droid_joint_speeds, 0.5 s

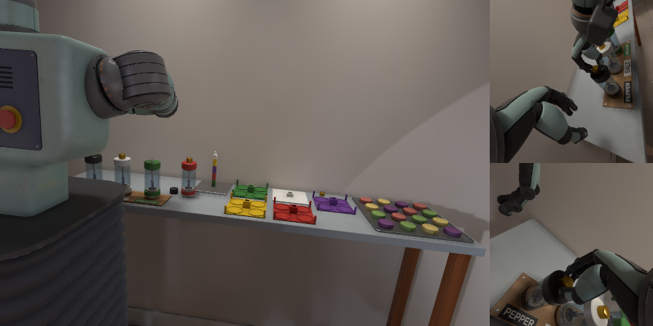R joints 85 7 -78 98 93 -132 161, 379 116 1006, 1 -1 -100, 99 -17 1, 15, tips 12 24 104, 20 51 106, 5 51 105. L joints 101 100 -113 136 85 -34 30, 369 263 1046, 0 0 -100, -77 64 0, 33, tips 13 -17 104, 20 -62 105, 6 -62 105. Torso joints 320. Base. Camera -521 -510 1244, 97 9 -24, 11 -99 8

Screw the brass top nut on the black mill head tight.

[0.00, 0.00, 0.00, 0.00, 0.00, 0.00, 0.00, 0.73, -0.004, -0.024, 0.006, 0.003, 0.021, 0.004, 0.000, 0.016, 0.004, 0.00, 0.00, 0.00, 0.00, 0.00, 0.00, -0.01, 0.60, 0.000, 0.000, 0.000, 0.000, 0.000, 0.000, 0.000, 0.000, 0.000, 0.000, 0.000, 0.000, 0.000]
